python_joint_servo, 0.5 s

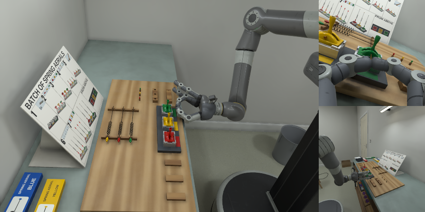R joints 60 96 20 107 -24 -105 74, 595 -168 60, 100 -2 4, -3 -94 34, 0, tips 0 -12 157, 30 112 168, 0 7 159, -30 117 164. Torso joints 917. Base. Camera 795 675 708, -12 -79 -60, -99 8 8
arm.servo_j([1.054, 1.674, 0.346, 1.864, -0.414, -1.837, 1.284])
arm.gripper.move(0.000)
arm.move_thumb(0.000, -0.012, 0.157)
arm.move_index(0.030, 0.112, 0.168)
arm.move_middle(0.000, 0.007, 0.159)
arm.move_ring(-0.030, 0.117, 0.164)
torso.move(0.917)
base.move(0.000, 0.000, 0.000)

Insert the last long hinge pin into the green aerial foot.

arm.servo_j([1.041, 1.673, 0.357, 1.846, -0.408, -1.818, 1.283])
arm.move_thumb(0.000, -0.010, 0.156)
arm.move_index(0.030, 0.118, 0.162)
arm.move_middle(0.000, 0.004, 0.158)
arm.move_ring(-0.030, 0.118, 0.163)
